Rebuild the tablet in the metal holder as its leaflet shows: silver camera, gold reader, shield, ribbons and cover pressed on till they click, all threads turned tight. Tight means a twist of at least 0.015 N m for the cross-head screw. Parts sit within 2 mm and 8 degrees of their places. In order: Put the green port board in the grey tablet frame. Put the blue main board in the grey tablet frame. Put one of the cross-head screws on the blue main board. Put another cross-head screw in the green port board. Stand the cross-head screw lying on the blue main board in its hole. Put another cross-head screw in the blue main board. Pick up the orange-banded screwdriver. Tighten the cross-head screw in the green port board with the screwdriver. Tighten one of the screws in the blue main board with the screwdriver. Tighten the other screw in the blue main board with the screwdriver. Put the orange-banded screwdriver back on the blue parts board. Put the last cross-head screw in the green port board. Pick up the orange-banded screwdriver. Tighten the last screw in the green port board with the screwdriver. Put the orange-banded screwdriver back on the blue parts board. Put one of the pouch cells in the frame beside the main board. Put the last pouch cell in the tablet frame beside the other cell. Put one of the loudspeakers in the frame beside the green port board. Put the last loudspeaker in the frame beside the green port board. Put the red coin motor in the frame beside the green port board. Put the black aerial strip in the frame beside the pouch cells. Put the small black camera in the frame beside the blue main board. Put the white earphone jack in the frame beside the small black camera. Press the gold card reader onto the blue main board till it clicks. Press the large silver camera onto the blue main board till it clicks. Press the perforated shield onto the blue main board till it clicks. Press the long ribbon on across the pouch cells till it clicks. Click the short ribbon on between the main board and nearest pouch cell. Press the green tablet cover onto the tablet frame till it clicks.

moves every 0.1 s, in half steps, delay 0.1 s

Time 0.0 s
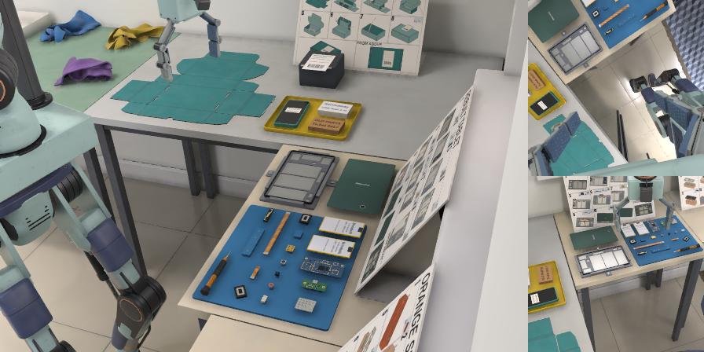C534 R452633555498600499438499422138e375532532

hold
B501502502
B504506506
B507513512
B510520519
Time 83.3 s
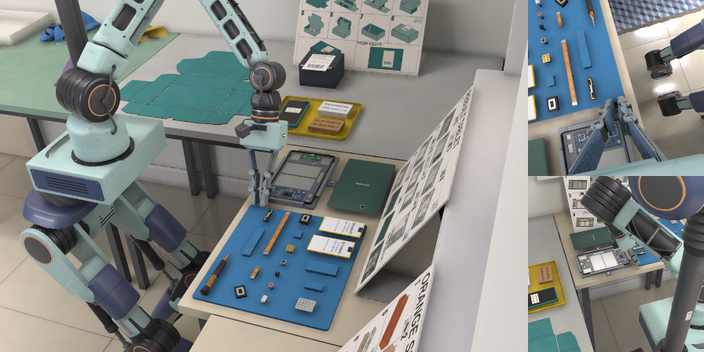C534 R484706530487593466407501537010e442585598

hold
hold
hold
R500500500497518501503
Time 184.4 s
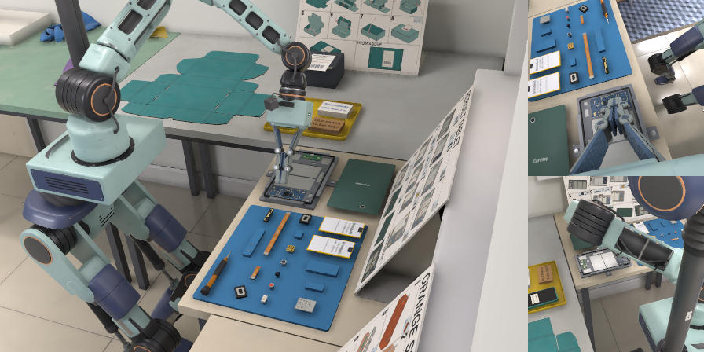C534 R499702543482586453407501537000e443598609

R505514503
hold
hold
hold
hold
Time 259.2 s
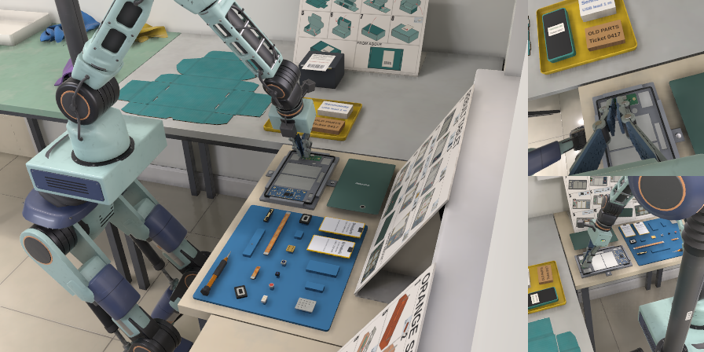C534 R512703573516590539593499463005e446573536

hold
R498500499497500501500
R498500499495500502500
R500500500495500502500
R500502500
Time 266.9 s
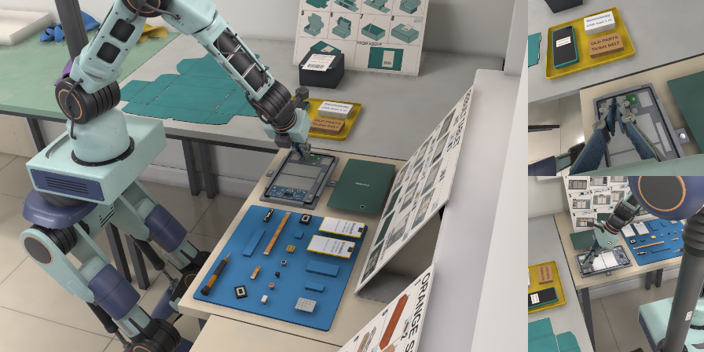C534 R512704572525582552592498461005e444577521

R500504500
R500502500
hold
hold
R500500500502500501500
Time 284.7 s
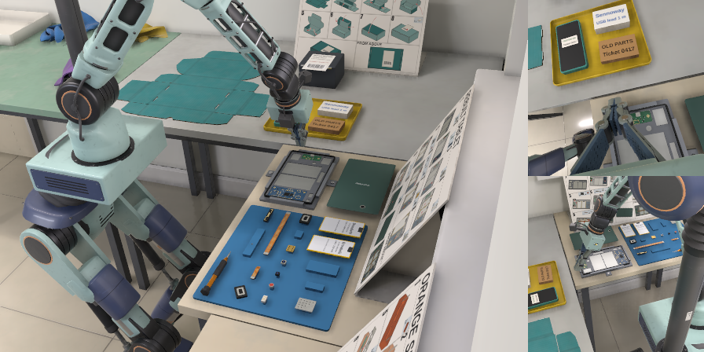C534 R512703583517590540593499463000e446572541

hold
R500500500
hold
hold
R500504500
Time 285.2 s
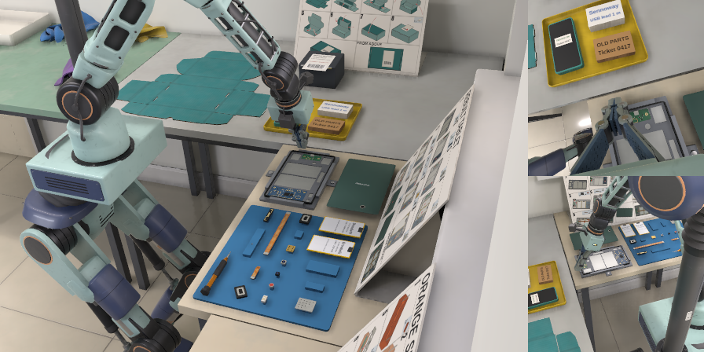C534 R512703583517590539593499462000e446572541

R500506500
R498504499
R497502496
hold
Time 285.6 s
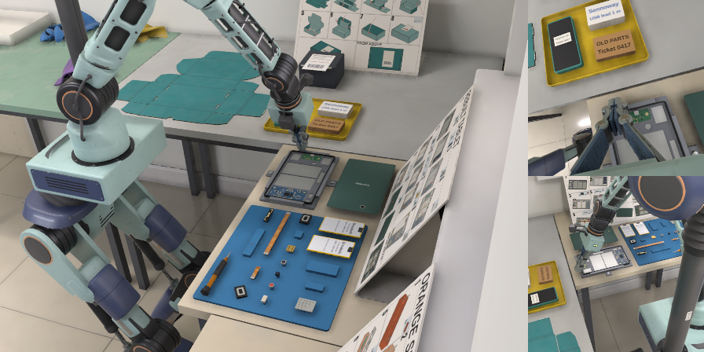C534 R512704582517590539593499462000e446573541

hold
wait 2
R499500497
hold
hold
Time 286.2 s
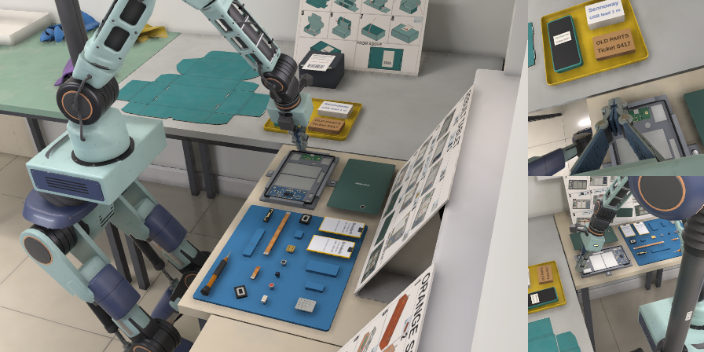C534 R512704582517590539593499462000e446573541

R498500499
hold
hold
hold
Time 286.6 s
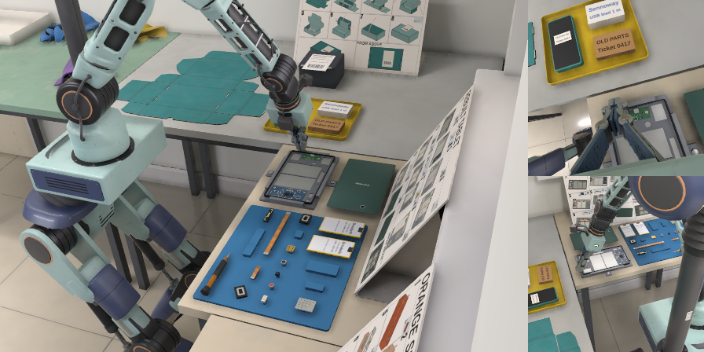C534 R511704582517590539593499462000e446573540

hold
R501498498
hold
hold
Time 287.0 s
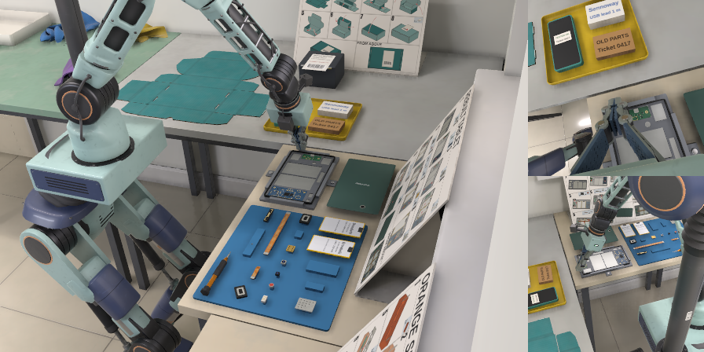C534 R511704581517590539593499462000e446572540

hold
hold
R499500497
hold
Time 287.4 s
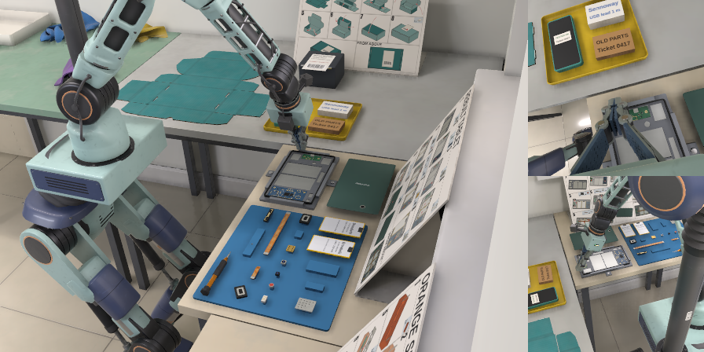C534 R511704581517590539593499462000e446572540

hold
hold
hold
hold
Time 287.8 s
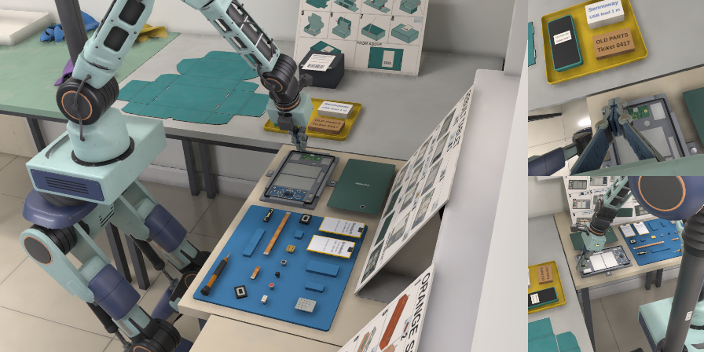C534 R511704581517590539593499462000e446572540

R498500499508500497500
R499500497519500494500
R498498495524500492500
R500498496524500492500
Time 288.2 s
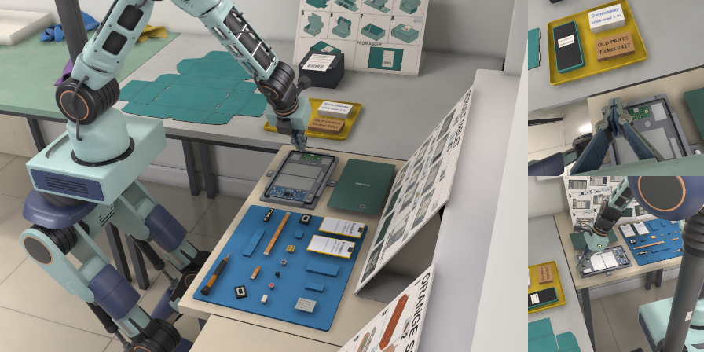C534 R511704580520585549593499462000e446575529

R499498497522500491500
R499500497522500491500
R498500495525500490500
R497500496524500492500
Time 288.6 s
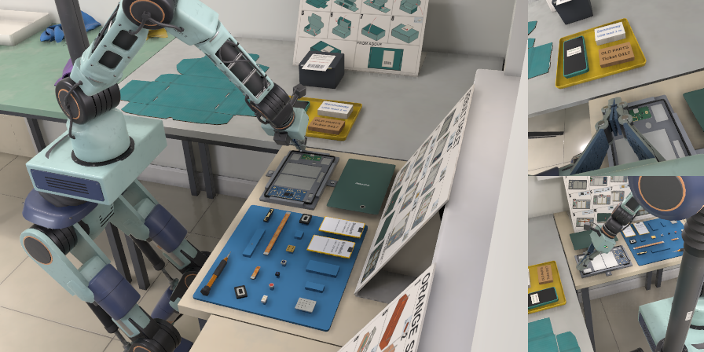C534 R511704580526574562593499463000e445583510

R499498497514500494500e493528454
hold
hold
hold
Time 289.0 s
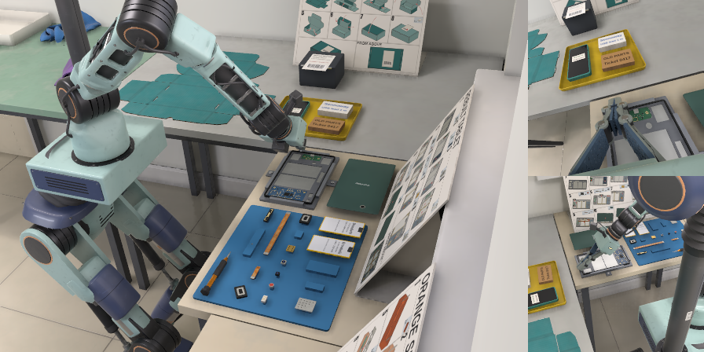C534 R510703579528569567593499463000e444587504

hold
hold
R501500503488498506510
R500498504475496510500
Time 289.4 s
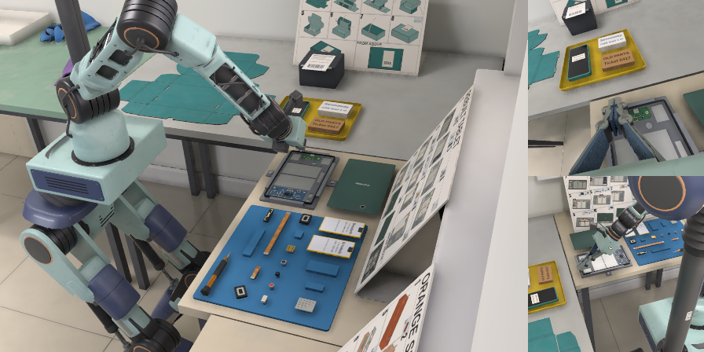C534 R510704579526572565593500463000e445585508

R501496507471496510500
R501496503473496509500
R502496501483498507500
hold
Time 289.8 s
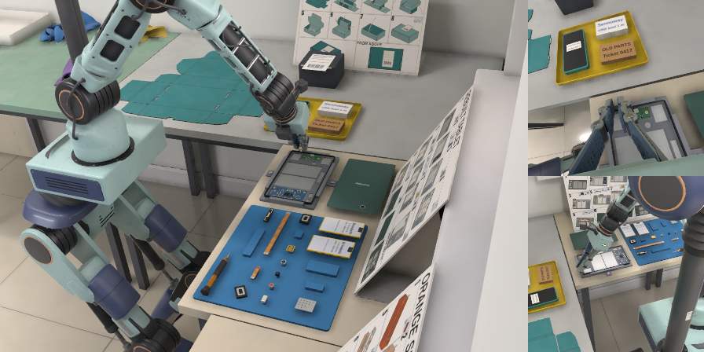C534 R511702581519583552594499466010e446575528

hold
hold
R500500500498498499503
R500500500500498500503
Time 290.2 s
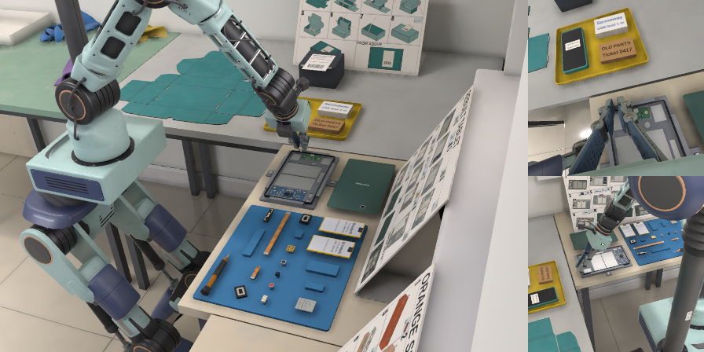C534 R511702580519584551594499466011e446575528

R500500500500500500497
hold
hold
hold
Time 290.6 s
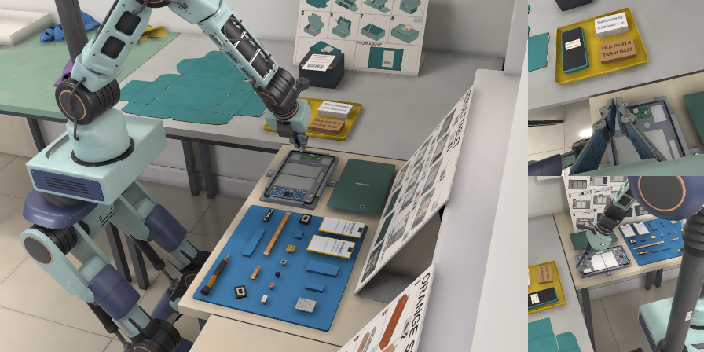C534 R511702580519584551594499466005e446575528

hold
hold
R500500500500500500505
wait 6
R500500500500500500503
R500500500500500500503
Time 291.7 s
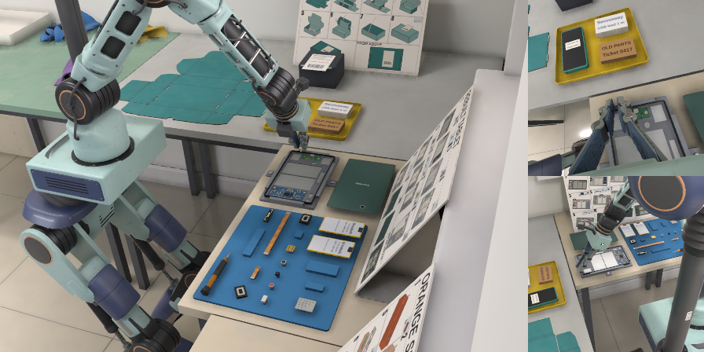C534 R511702580519584551594499466009e446575528

R500500500500500500503
R500500500500500500496
hold
hold
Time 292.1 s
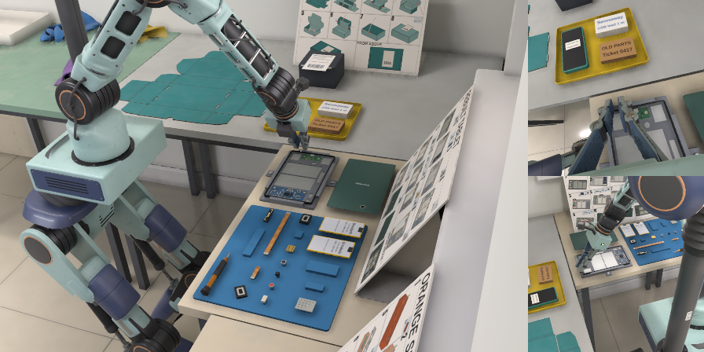C534 R511702580519584551594499466010e446575528

hold
R500500500500500500504
hold
hold
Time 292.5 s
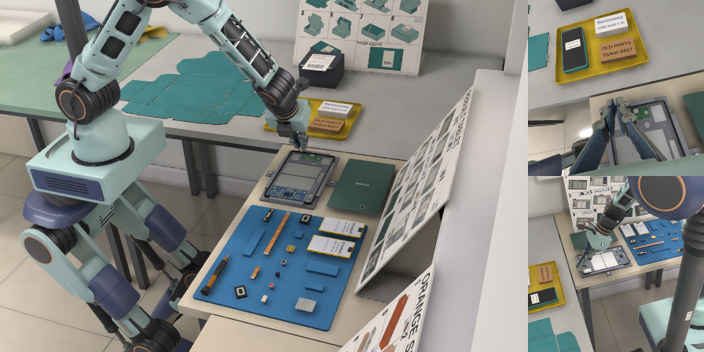C534 R511702580519584551594499466010e446575528

hold
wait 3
R500500500500500500503
hold
R500500500500500500497
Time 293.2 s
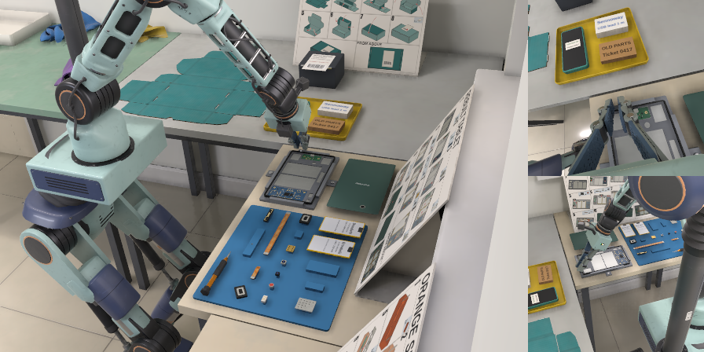C534 R511702580519584551594499466013e446575528

hold
hold
hold
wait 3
R500500500500500500504
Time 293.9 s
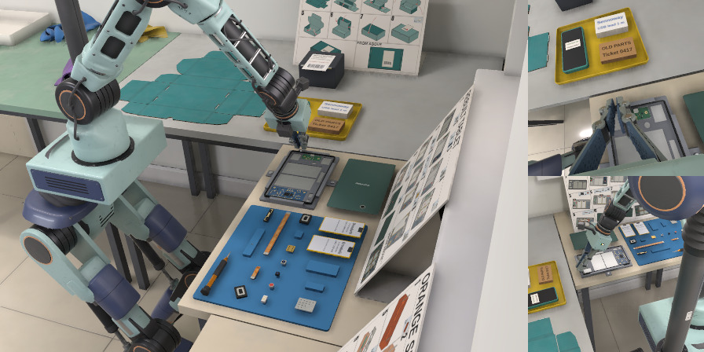C534 R511702580519584551594499466007e446575528

hold
hold
hold
R500500500500500500497
hold
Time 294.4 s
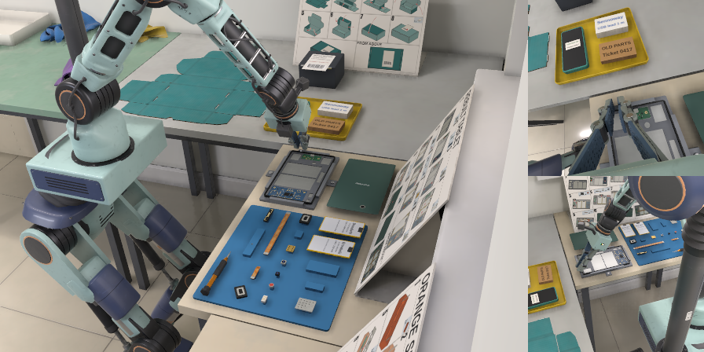C534 R511702580519584551594499466010e446575528

hold
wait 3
R500500500500500500505
hold
hold
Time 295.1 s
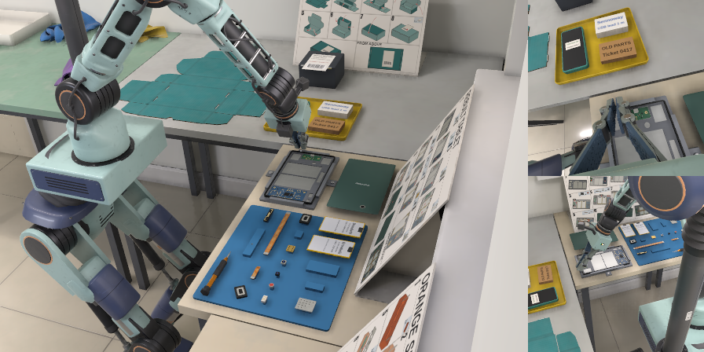C534 R511702580519584551594499466006e446575528

hold
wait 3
R500500500500500500503
R500500500500500500503
R500500500500500500496
